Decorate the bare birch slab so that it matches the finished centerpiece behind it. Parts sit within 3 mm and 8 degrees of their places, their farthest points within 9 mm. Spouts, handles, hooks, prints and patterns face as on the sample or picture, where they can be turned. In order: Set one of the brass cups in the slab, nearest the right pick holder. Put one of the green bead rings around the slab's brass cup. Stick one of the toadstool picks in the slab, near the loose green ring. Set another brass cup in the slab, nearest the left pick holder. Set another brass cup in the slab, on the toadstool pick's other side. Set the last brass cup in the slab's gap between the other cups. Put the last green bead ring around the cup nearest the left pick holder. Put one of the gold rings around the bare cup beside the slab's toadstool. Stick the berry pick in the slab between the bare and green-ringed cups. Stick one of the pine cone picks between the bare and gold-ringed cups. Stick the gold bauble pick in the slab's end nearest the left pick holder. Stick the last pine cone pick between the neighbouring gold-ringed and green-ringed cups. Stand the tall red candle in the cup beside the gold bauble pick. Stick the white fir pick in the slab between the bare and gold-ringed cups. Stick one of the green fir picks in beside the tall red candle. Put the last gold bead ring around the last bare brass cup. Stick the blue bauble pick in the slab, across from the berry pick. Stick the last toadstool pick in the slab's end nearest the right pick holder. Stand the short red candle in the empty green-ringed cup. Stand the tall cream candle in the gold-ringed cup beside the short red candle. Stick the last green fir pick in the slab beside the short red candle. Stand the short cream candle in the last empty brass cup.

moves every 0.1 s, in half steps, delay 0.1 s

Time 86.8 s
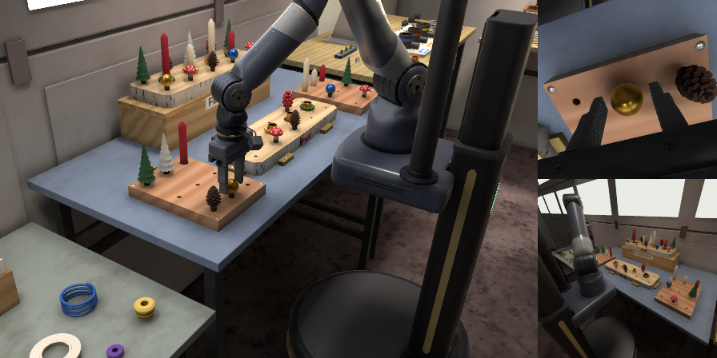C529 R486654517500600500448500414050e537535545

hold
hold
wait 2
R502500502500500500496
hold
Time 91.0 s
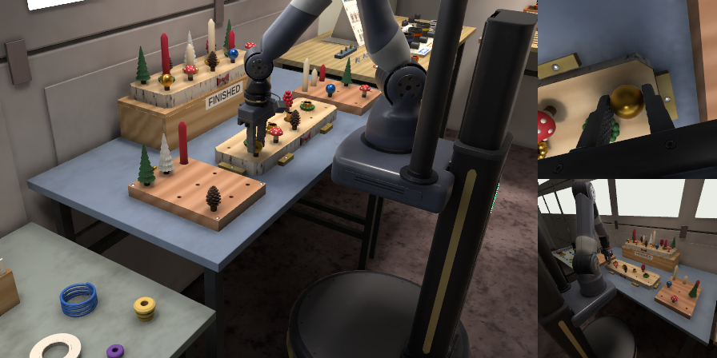C529 R499652566500600500448500414034e546524570

R502500500500500500515
hold
hold
hold
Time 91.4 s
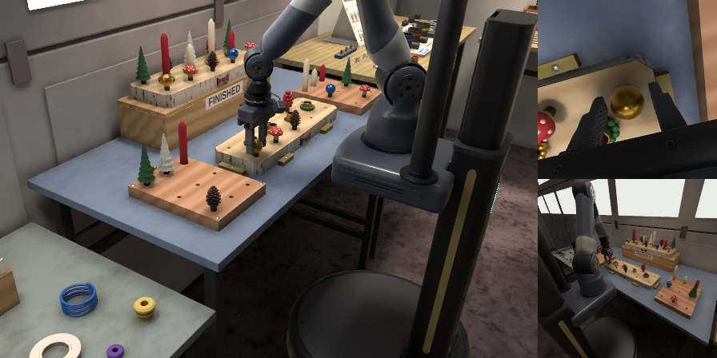C529 R499652566500600500448500414049e546524570

R500486502
R500464502
R498450492
R493452474
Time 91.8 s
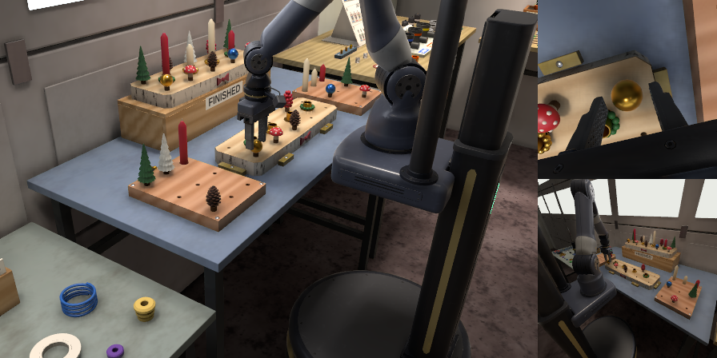C529 R499647566500600500448500414049e548522570

R484462449
R475472427
R470482410
R467488404
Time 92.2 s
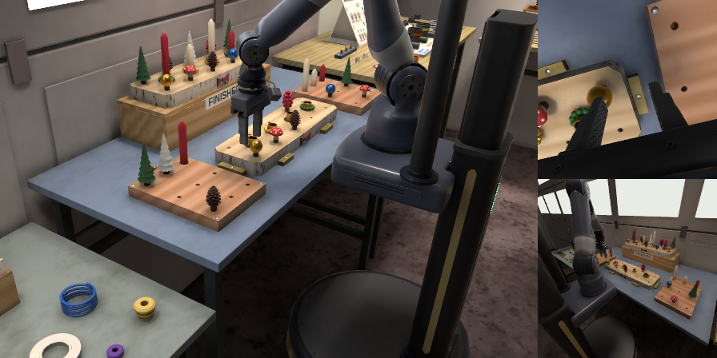C529 R495640553500600500448500414049e552520566

R467490402
R467494404
R467496404
R467498402
